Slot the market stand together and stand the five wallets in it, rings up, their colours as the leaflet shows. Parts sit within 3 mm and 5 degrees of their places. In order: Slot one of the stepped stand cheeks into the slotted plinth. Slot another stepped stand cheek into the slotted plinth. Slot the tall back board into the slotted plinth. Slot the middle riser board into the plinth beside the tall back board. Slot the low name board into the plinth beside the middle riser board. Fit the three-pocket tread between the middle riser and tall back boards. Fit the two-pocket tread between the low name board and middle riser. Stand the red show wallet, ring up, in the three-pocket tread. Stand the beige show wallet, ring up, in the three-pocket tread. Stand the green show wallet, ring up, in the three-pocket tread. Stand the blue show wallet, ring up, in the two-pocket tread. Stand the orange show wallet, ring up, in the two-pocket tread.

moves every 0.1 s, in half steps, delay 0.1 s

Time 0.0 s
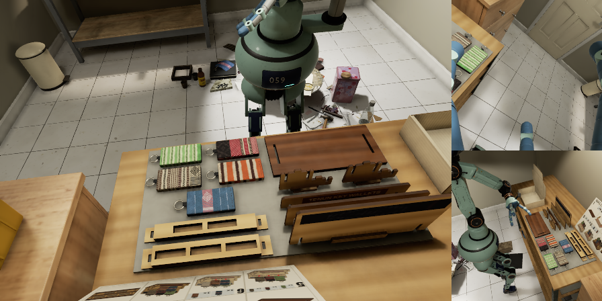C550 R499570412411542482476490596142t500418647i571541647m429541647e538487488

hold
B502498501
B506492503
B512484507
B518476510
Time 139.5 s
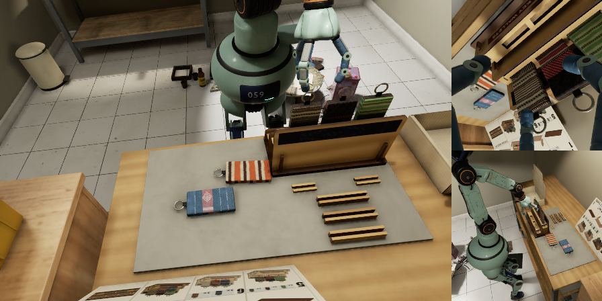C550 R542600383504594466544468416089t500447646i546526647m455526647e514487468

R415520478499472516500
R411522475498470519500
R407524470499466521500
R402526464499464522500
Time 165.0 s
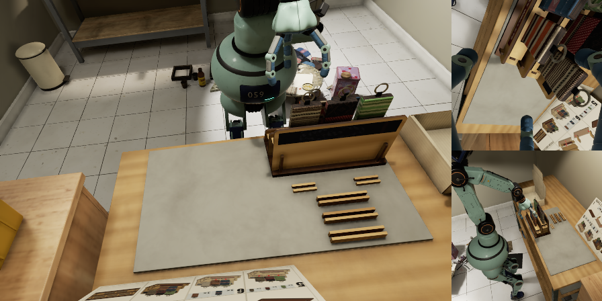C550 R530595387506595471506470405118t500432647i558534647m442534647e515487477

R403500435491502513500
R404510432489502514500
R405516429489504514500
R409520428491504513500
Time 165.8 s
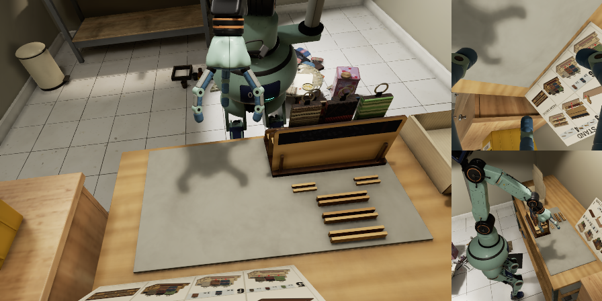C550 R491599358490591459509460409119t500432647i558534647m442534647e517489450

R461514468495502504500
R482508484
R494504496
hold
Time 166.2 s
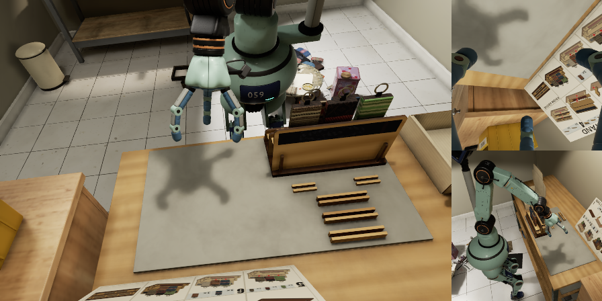C550 R481602350487589457509458410119t500432647i558534647m442534647e513491441

hold
hold
hold
hold
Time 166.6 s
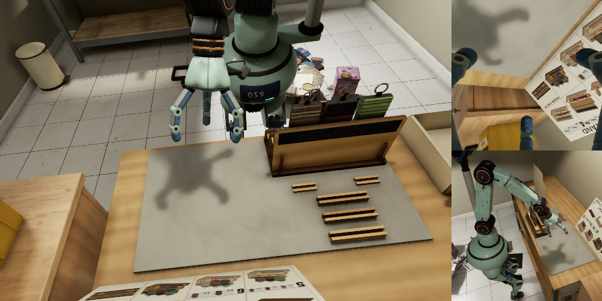C550 R481602350487589457509458410119t500432647i558534647m442534647e513491441

hold
hold
hold
hold
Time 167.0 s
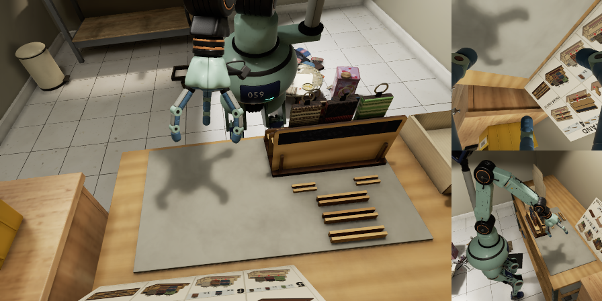C550 R481602350487589457509458410119t500432647i558534647m442534647e513491441

done
